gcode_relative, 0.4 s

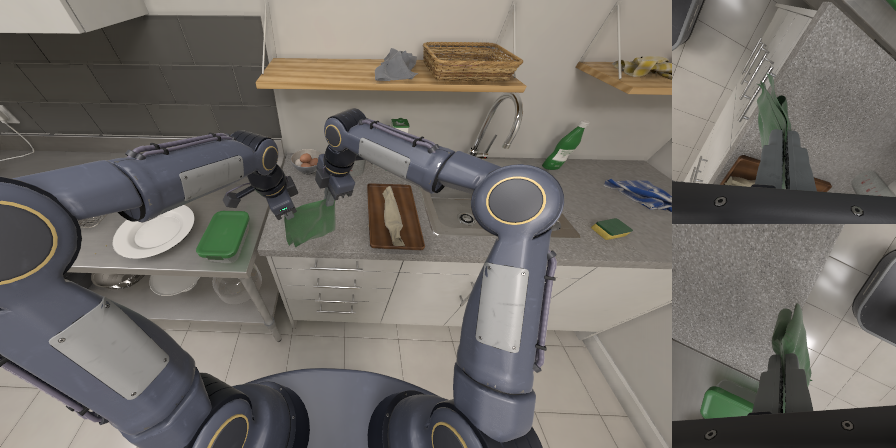R 545 50 242, 13 19 -97, -85 -48 -21, 3. L 491 151 242, 28 -10 -96, 86 48 20, 3. Base. Head 3 48. Camera 52 5 694, 67 3 -74, 5 -100 0

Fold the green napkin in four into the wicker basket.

T1 G91 G1 X33.6 Y-22.7 Z-15.4 A3.8 B-2.6 C-10.0 S0.1
T2 G91 G1 X52.1 Y-14.5 Z-15.5 A2.8 B-3.7 C-10.6 S1.4
